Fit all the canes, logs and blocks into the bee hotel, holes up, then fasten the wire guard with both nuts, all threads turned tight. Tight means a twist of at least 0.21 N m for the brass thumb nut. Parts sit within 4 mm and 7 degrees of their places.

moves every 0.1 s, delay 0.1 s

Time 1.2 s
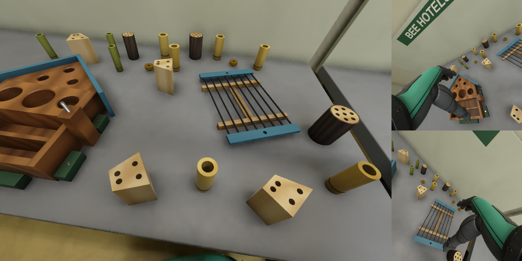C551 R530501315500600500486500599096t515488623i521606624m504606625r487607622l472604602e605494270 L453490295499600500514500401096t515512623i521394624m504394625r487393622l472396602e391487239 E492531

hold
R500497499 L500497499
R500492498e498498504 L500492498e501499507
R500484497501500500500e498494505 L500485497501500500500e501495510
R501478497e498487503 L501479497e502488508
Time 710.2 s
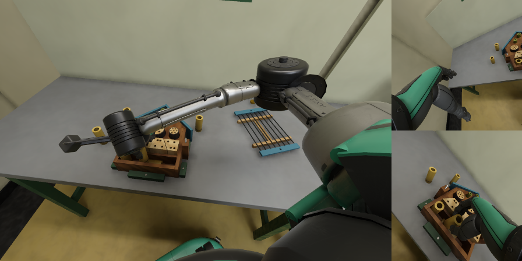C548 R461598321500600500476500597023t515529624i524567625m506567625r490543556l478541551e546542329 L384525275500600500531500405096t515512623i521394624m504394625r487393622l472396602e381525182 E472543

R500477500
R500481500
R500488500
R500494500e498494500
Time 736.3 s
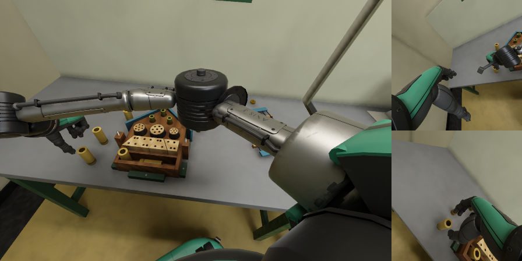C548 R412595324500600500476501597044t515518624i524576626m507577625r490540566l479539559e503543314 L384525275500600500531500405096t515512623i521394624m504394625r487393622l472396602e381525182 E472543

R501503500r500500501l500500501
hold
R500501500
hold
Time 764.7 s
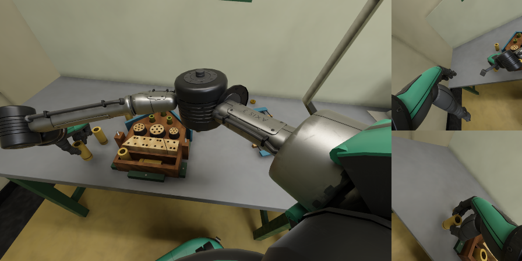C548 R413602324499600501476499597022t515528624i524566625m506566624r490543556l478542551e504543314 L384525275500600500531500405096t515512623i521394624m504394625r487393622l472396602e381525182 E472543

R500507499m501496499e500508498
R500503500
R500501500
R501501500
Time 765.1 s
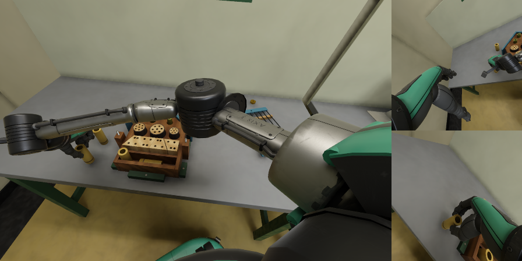C548 R413605324498600501476498597023t515528624i524566625m507566625r490543556l478542551e504548313 L384525275500600500531500405096t515512623i521394624m504394625r487393622l472396602e381525182 E472543

hold
hold
hold
R500502500501500500500
R500505500
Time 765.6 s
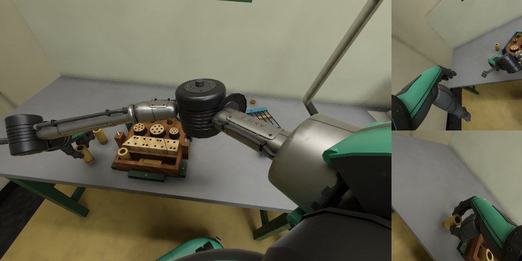C548 R413605324499600501476498597023t515528624i524566625m507566625r490543556l478542551e504548313 L384525275500600500531500405096t515512623i521394624m504394625r487393622l472396602e381525182 E472543

R500506500
R500505500
R500503500
R500502500
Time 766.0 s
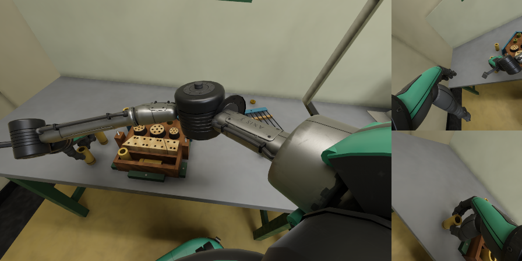C548 R413608324499600502476498597023t515528624i524566625m507566625r490543556l478542551e504549313 L384525275500600500531500405096t515512623i521394624m504394625r487393622l472396602e381525182 E472543

hold
hold
R500499499501500499500
hold
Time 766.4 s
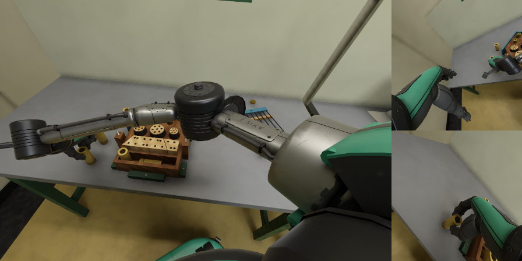C548 R413608324499600502476498597023t515528624i524566625m507566625r490543556l478542551e504549312 L384525275500600500531500405096t515512623i521394624m504394625r487393622l472396602e381525182 E472543

hold
R500500500t502509498i499494498m500498499
Rt501503500i500498500m500499500
Rt500499500i500501500m500501500
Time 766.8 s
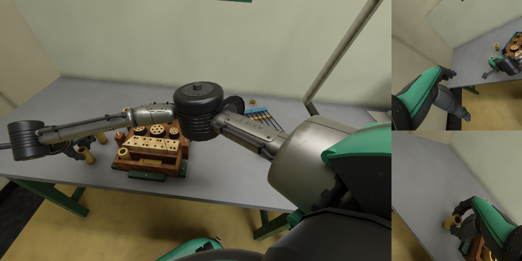C548 R413608324499600503476497597023t515528624i524566625m507566625r490543556l478542551e503549312 L384525275500600500531500405096t515512623i521394624m504394625r487393622l472396602e381525182 E472543

Rt500499500i500501500m500501500
Rt500498500i500502500m500502500
Rt500498500i500502500m500503500
Rt500494500i500506500m500506500r500499501l500499501
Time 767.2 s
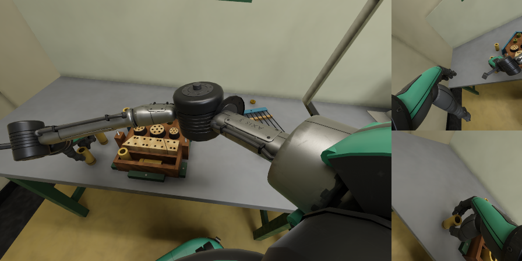C548 R413608324499600503476497597027t515526624i524568625m507568625r490543556l478542551e503549312 L384525275500600500531500405096t515512623i521394624m504394625r487393622l472396602e381525182 E472543

Rt500489500i500511500m500511500r500498504
Rt500490500l500499504
Rt500493500r500499507l501499503
Rl501499506
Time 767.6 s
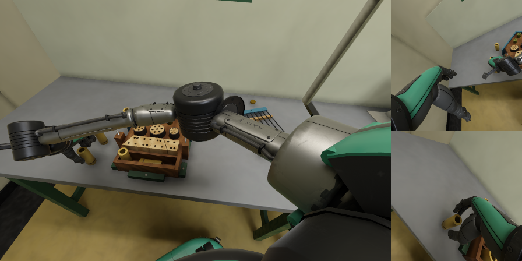C548 R413608324499600503476497597048t515516624i524579625m507579625r490541560l478540553e503549312 L384525275500600500531500405096t515512623i521394624m504394625r487393622l472396602e381525182 E472543

Rr500500504
Rr500500502l501499504
Rr500500502l500500502
hold
Rl500500501
hold
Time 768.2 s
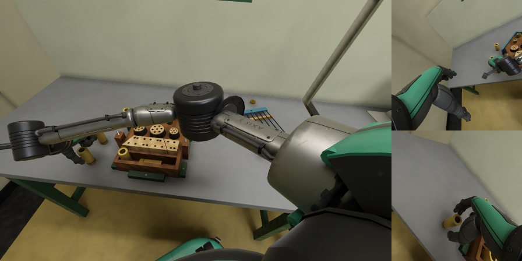C548 R413608324499600503476497597051t515514624i524579625m507580625r490541566l478539559e503549312 L384525275500600500531500405096t515512623i521394624m504394625r487393622l472396602e381525182 E472543

R500498500
R500492500
R501483500
R501469500499500501500
R501458499
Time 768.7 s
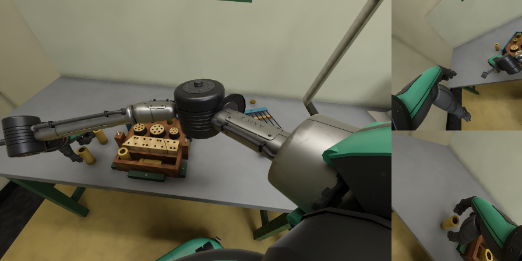C548 R413604324499600503476497597051t515514624i524579625m507580625r490541566l478539560e504548313 L384525275500600500531500405096t515512623i521394624m504394625r487393622l472396602e381525182 E472543

R501456499498500500500e500479505
R500462500498500499500e499480503
R500473500498499499500e499485502
R500483500
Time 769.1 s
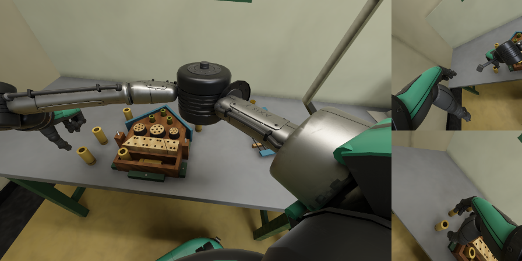C548 R413587324499600501476499597051t515514624i524579625m507580625r490541566l478539560e504540315 L384525275500600500531500405096t515512623i521394624m504394625r487393622l472396602e381525182 E472543

R500492500
hold
hold
R500506500t500503500i500497500m499498500
R499514500500501500500i499498500m499499500
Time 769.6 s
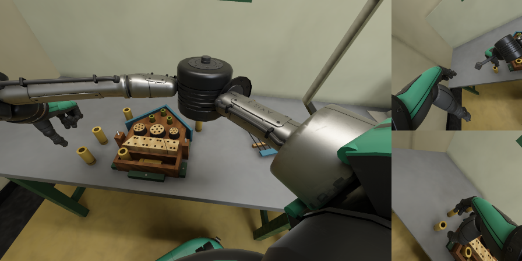C548 R413584324499600500475500597051t515514624i524579625m507580625r490541566l478539560e504538315 L384525275500600500531500405096t515512623i521394624m504394625r487393622l472396602e381525182 E472543

R499524500t501508500i499496500m500497500r500500498l501500498
R499528500t500501500i500499500m500500501r500499500l501500500
R500524500500500499500t500504500i500497500m500498500r500500499l501500500
R500514500t500498500i501500500r500500501l500500501
